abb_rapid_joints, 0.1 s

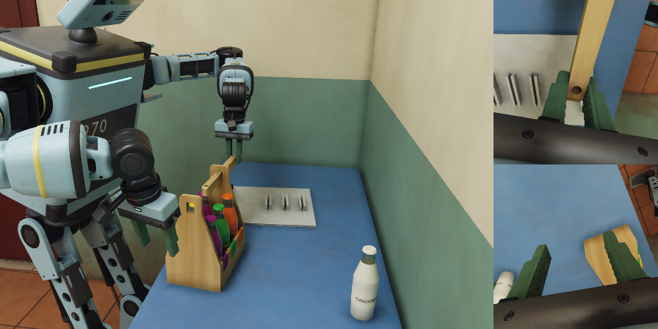R joints 97 63 -85 103 -83 80 -45, 462 -308 252, 2 25 -97, -100 10 0, 60. L joints 111 58 -105 126 88 -81 -15, 369 251 230, 0 1 -100, -99 -12 0, 18. Torso joints 491. Base. Camera 902 -921 697, -36 86 -35, 92 39 1
T_ROB_R: MoveAbsJ [97.4,63.0,-85.1,103.2,-82.6,79.7,-45.2], vmax, fine, tool0;
T_ROB_R: g_MoveTo 60.2;
T_ROB_L: MoveAbsJ [111.1,57.9,-105.2,126.0,87.7,-80.7,-15.3], vmax, fine, tool0;
T_ROB_L: g_MoveTo 17.7;
Set_torso [491.3];
Set_base [0.0,0.0,0.0];

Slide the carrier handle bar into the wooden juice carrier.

T_ROB_R: MoveAbsJ [97.4,63.0,-85.0,103.3,-82.6,79.7,-45.2], vmax, fine, tool0;
T_ROB_L: MoveAbsJ [109.8,50.3,-103.4,124.2,88.1,-80.4,-9.5], vmax, fine, tool0;
T_ROB_L: g_MoveTo 0.3;
Set_base [0.0,-0.1,0.0];
